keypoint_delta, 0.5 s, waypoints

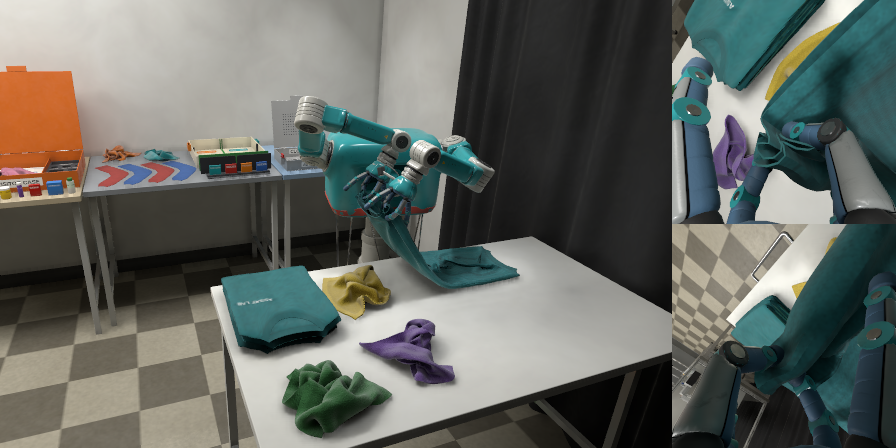R 107 542 1523, -48 85 -19, 37 0 -93, 2, tips 0 -9 120, 84 0 118, 0 7 119, -75 0 122. L 166 543 1364, -48 85 -19, -36 0 93, 1, tips 0 8 120, 76 0 122, 0 -7 119, -76 0 122. Base. Camera 1615, 1 39 92, 100 -3 0

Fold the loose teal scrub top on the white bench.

R501457500490491490486491498t500517488i500500500m500476482r499500500 L500457500490492492487492500t500482487i500500500m500524481r500500500 B500500500
